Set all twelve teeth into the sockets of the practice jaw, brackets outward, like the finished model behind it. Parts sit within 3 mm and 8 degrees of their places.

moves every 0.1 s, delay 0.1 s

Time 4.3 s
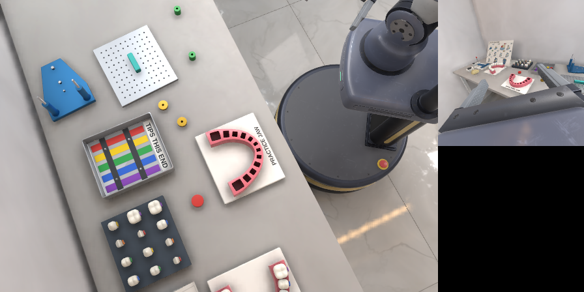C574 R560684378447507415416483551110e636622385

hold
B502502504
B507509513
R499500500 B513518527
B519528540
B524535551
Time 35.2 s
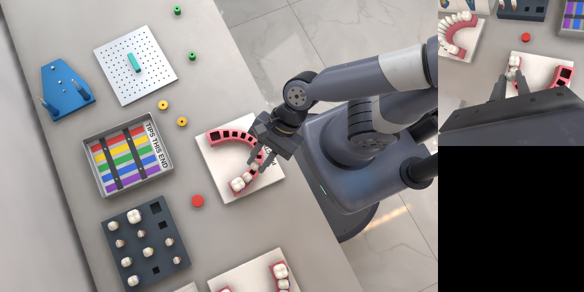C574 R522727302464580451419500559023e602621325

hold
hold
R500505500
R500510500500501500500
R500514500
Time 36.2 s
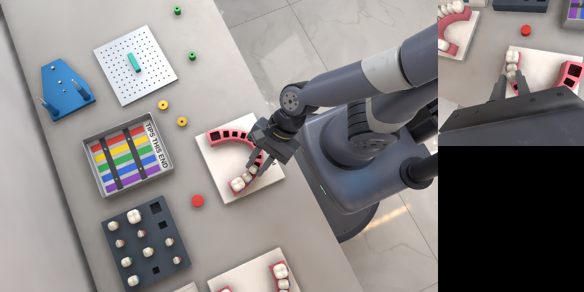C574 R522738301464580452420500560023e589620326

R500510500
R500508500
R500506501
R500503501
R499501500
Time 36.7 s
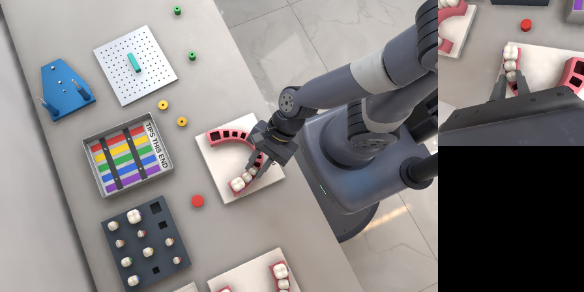C574 R522741302464580451420500560023e583620327

hold
hold
R500501500500500500510
R500501500500500500506
hold
hold
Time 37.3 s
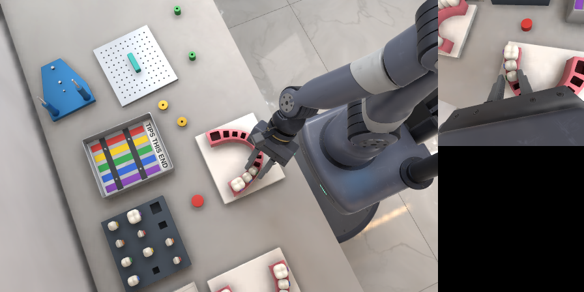C574 R522741302464580451420500560030e583620327

R499497500
R499490500
R496481497500498500500
R491473493500495500500
R479473484500490500506
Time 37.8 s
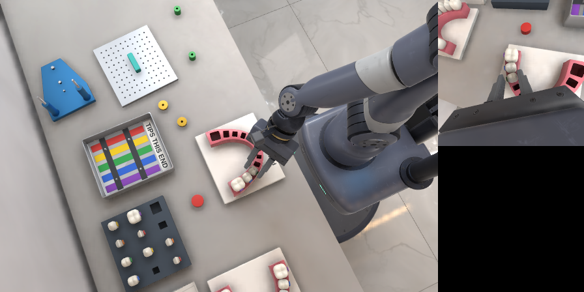C574 R521736301465580451419500558029e591620326

R466481474500484500500
R457489467500480499500
R454492465500479500500
R455495465499479500500
R455497465499478500500
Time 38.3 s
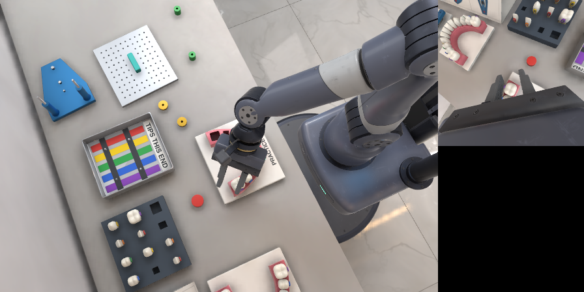C574 R501727285483580443404500529035e568623324

R455499466499478501500
R455500466499479501500
R455501467499479500500
R456503468499479500500
R457505469499480501500
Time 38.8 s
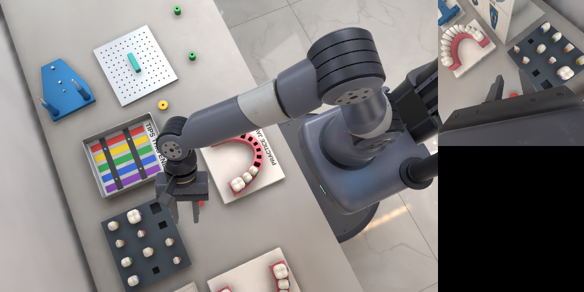C574 R476727266508580440401501488035e538637315

R462506472500482501500
R469507478500486501500
R477508484499490501500
R484508488499492501500
R491508493
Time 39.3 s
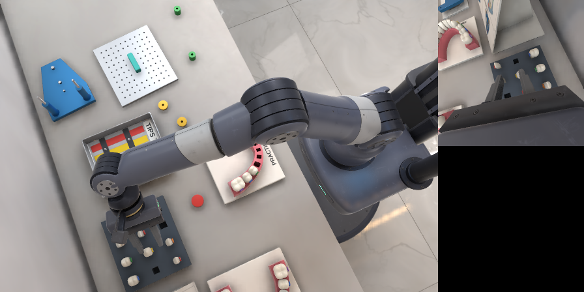C574 R459732253524580445408501461035e520656307

R496506497499498500500
R498504500
hold
R500500501
hold
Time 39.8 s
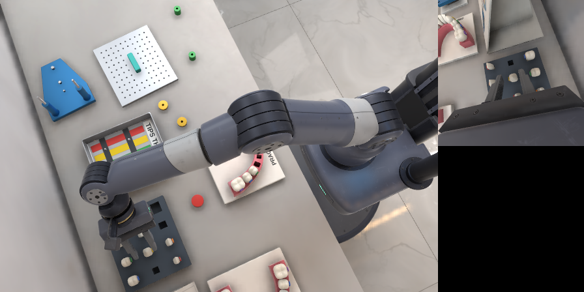C574 R457735252526580445409500458035e518658306

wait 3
R502499501
hold
hold
R501499500
hold
R501500501
R501505501
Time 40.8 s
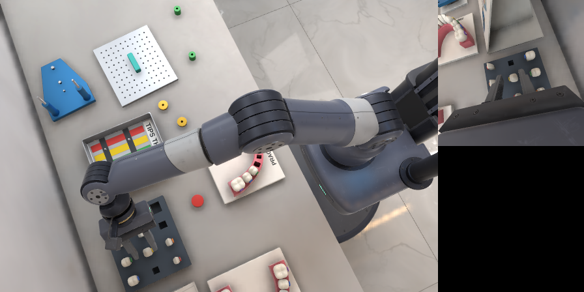C574 R457735252526580445409500458035e518658306

R501511501
R500515500
R500515500
R501513500
R501510501
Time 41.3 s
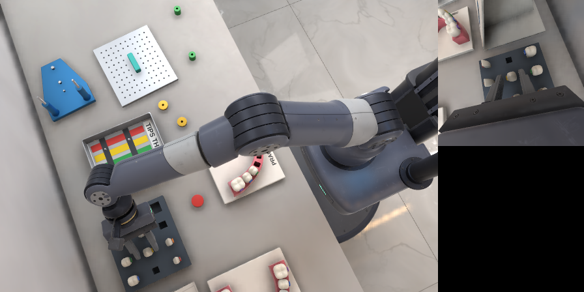C574 R457742252526580445409500458035e516661306

R501506501
hold
R500500500
R500500500500501500465
hold
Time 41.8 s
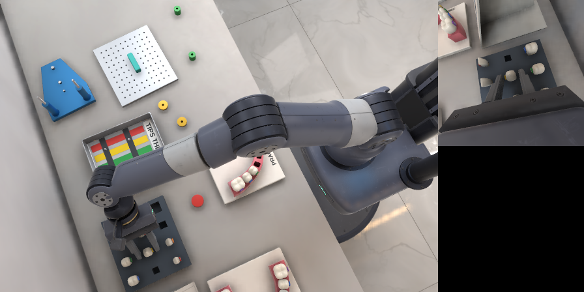C574 R457744252526580445409500458034e516662306

R501499501
hold
hold
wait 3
R501488501
R502476501
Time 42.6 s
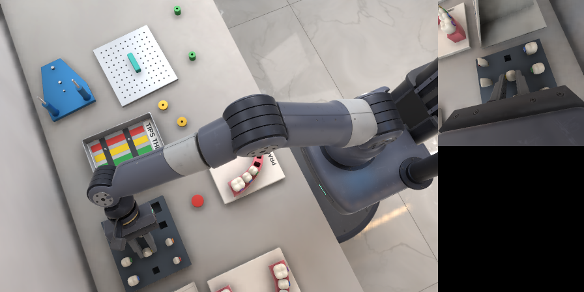C574 R457744252526580445409501459022e516661306

R506466504500501501500
R513463510500504500500
R526466521500509500500
R539476531500513500500
R547483537500516500500
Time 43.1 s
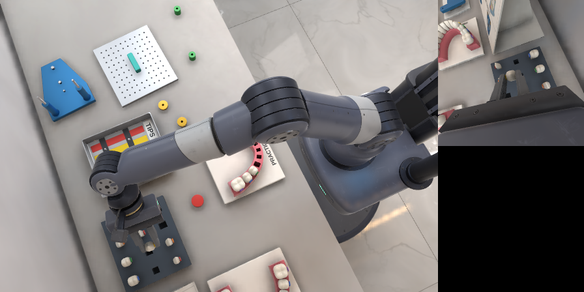C574 R465727258519580443405500468022e531642313

R548489538501517500500
R548493538501516499500
R549495538500516499500
R549497538500516499500
R549499539501517500500
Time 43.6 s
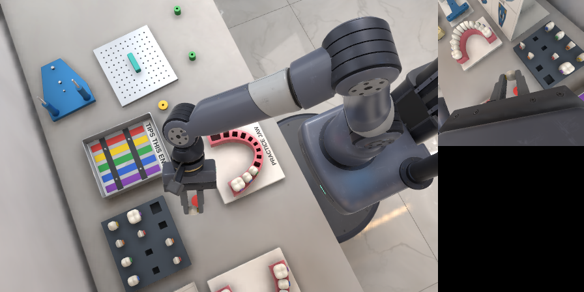C574 R491722279500579439400500499022e561625324

R548501539501517500500
R548502539500516499500
R543503535500514499500
R537504530501513499500
R530505524501510499500
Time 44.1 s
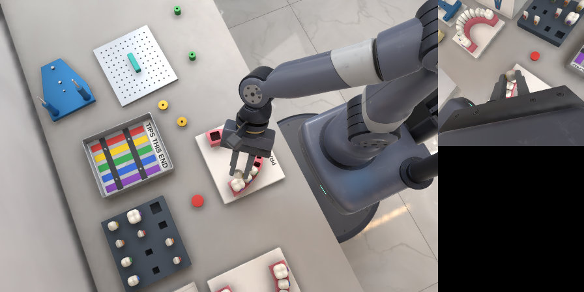C574 R516723299482579442404500529022e591620326

R522506519500507499500
R514506513500505499500
R509505508500504500500
R504504504
R501503502
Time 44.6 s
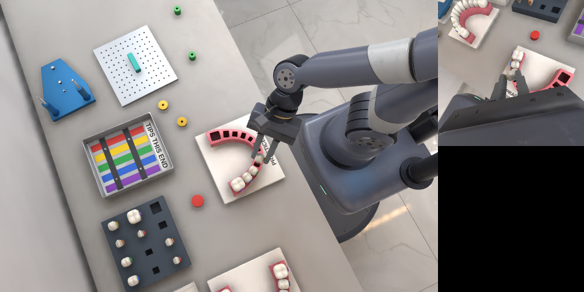C574 R525726307476580444408500540022e598621324

R500503500
hold
hold
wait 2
R499500501
R498500501
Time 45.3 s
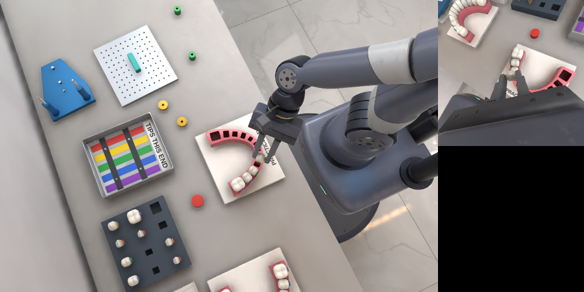C574 R526727307476580445408500540022e597620324

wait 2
R500500500
hold
R500501500
R500505500
R501509500
R501513500
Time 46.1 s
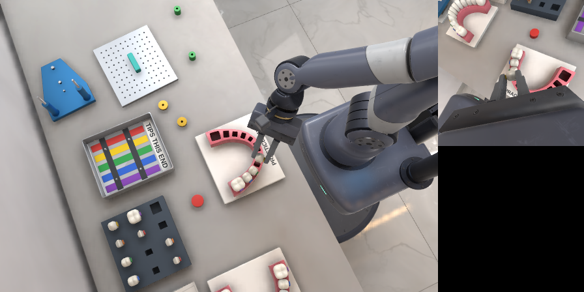C574 R525729307476580445408500540022e594620325

R500515500500499500500
R500516500
R500515500
R500513500
R500512501
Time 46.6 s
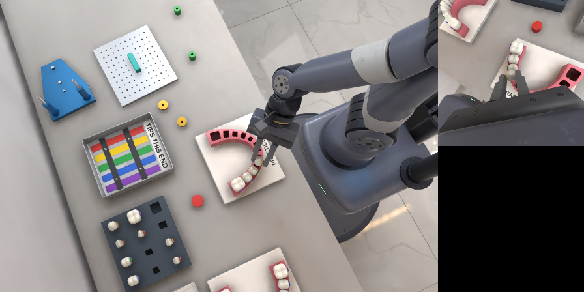C574 R525737307477580444408500539022e584620328

R500510501
R501509500
R501506500
R501503500
hold
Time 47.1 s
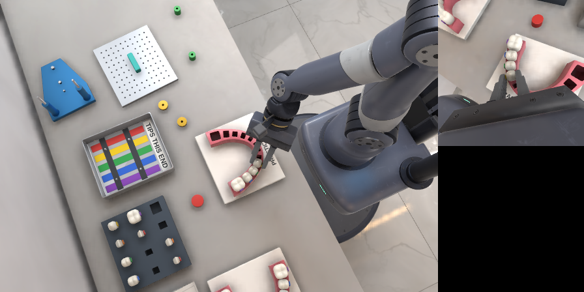C574 R525741307476580444408500539022e579621329

R501501500
hold
hold
R501501500500500499510
R501501500500500499507
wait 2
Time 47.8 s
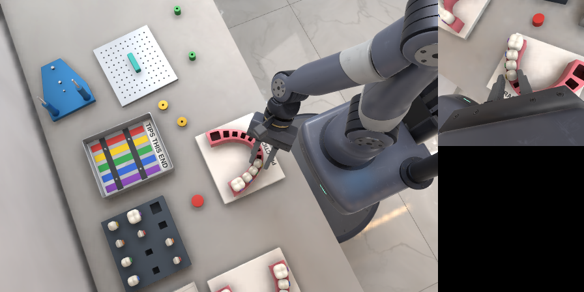C574 R526741307477580444408500539029e579621329

R499495500
R499485501
R495476496500498500500
R486473487500494500500
R474476477500489500503
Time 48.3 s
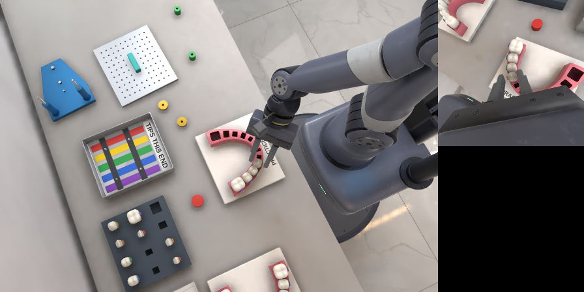C574 R524734305478580444407500537029e587620327

R464483469500485500500
R457489463500482500500
R455494460499481500500
R456497461499481500500
R455499461499481500500
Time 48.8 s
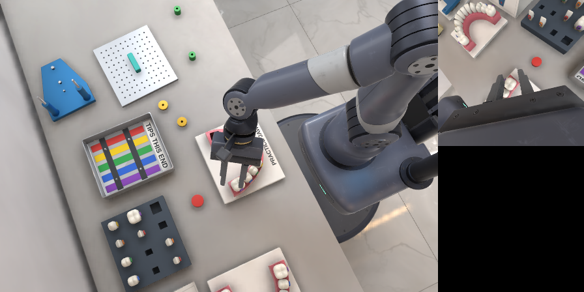C574 R503727287496580440400501507032e564624325

R455501461499481501500
R456503463499481501500
R458504464499482501500
R463506469500484500500
R471508475500487500500
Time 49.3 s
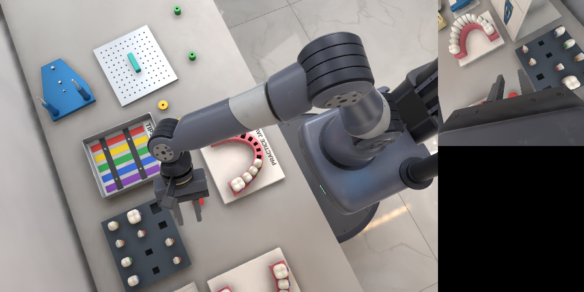C574 R480728266517580443404500472032e536638314

R478510481499491501500
R484509487499494501500
R491509494499497500500
R496507497499498500500
R499504499
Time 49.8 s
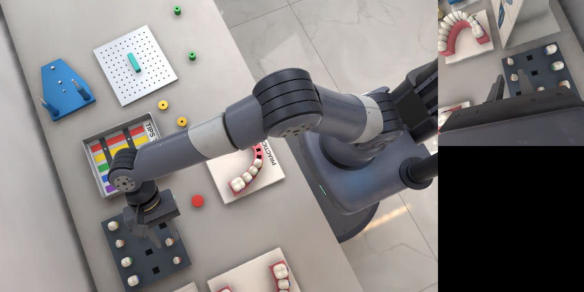C574 R470734258525580445409501459032e526647310

R501502500
R501501501
hold
hold
hold
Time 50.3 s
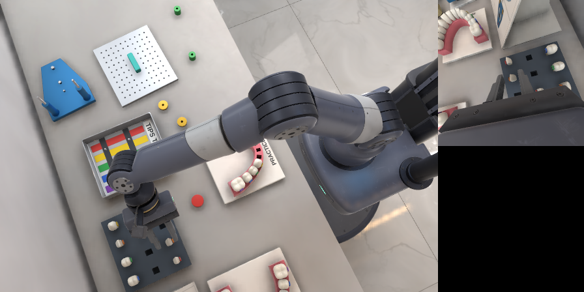C574 R470735257526580445409500458032e526648309

hold
hold
R502498501
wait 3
R502505501
R502511502
R502516502
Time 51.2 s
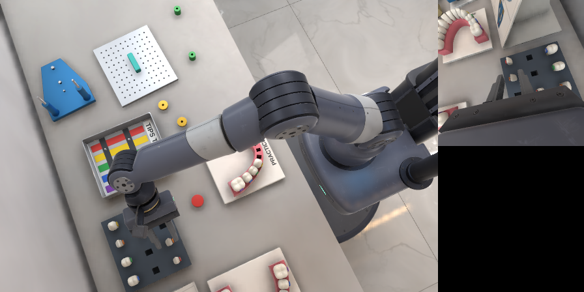C574 R470736258526580445409500458032e526648309

R501516501
R501514501
R501510501
R501506501
hold
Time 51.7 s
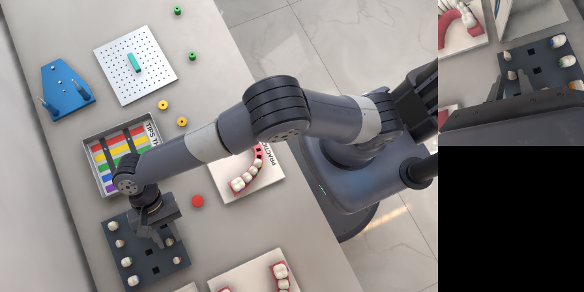C574 R470744258526580445409500458032e523651309

R501500500
R501500500500500500468
hold
hold
hold
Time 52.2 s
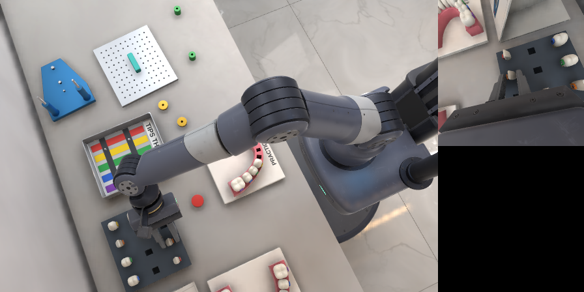C574 R471744258526580445409500458019e523651309

hold
hold
hold
hold
R501489501
R501478501
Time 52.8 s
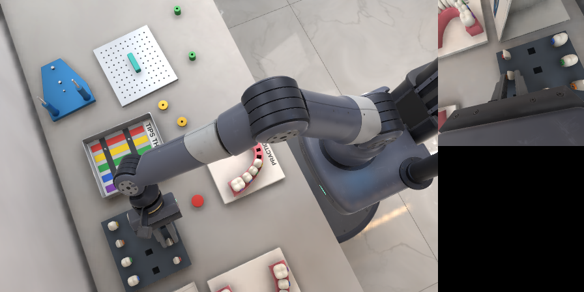C574 R471743258526579445409500458018e524650309

R503468504500501501500
R508464508500502500500
R521467519500505500500
R532475530500509500500
R538482535500510500500
